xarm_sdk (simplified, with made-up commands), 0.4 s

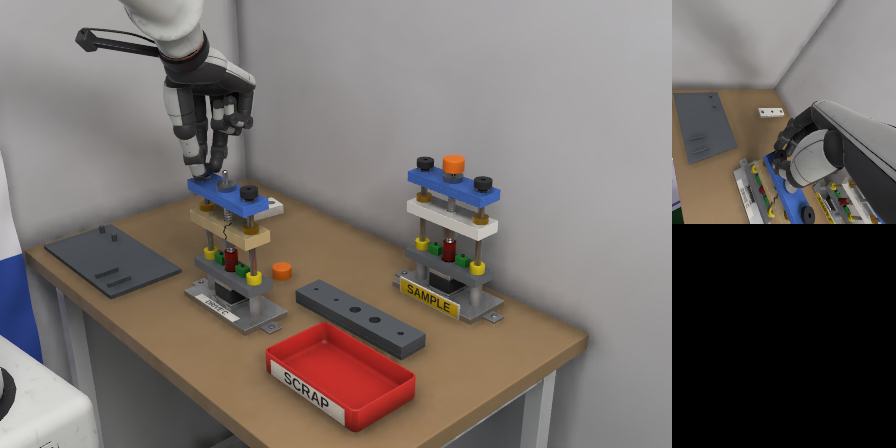R 552 151 219, 0 -1 -100, 87 50 0, 14, tips 22 51 176, 34 85 177, 8 86 177, -15 61 79, -31 59 72. Base. Camera -166 -754 651, 67 61 -42, 66 -75 -1
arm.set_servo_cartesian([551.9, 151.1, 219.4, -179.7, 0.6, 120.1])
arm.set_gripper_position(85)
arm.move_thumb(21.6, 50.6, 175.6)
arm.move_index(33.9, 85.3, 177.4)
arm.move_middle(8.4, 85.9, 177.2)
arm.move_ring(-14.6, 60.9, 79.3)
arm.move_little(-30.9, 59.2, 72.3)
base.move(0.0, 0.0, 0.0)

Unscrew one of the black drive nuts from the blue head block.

arm.set_servo_cartesian([554.2, 150.1, 220.8, -179.8, -0.2, 144.6])
arm.set_gripper_position(2)
arm.move_thumb(21.4, 70.6, 168.6)
arm.move_index(31.9, 75.9, 174.3)
arm.move_middle(8.3, 76.4, 173.3)
arm.move_ring(-15.0, 61.5, 78.9)
arm.move_little(-30.2, 59.1, 72.4)
base.move(0.0, -0.1, 0.0)
